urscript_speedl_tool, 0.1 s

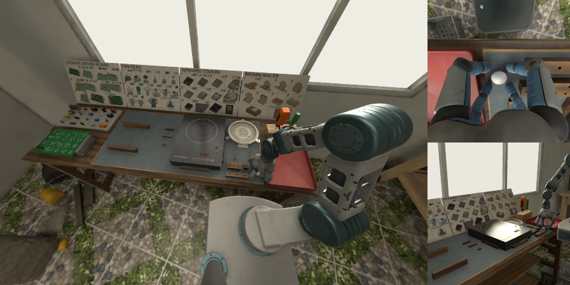R 240 729 312, 0 100 0, -62 0 79, 50, tips 0 -34 158, 35 0 157, 0 35 157, -35 0 158. Base. Head 3 55. Camera 760, 0 82 57, 100 0 0

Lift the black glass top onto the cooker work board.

speedl(in_tool([0.001, 0.000, -0.125, 0.00, 0.00, 0.00]), a=5)
rq_move(174)
set_thumb([0.000, 0.000, 0.000])
set_index([0.000, 0.000, 0.000])
set_middle([0.000, 0.000, 0.000])
set_ring([0.000, 0.000, 0.000])
set_base([0.000, 0.000, 0.00])
set_head([0.00, 0.00])
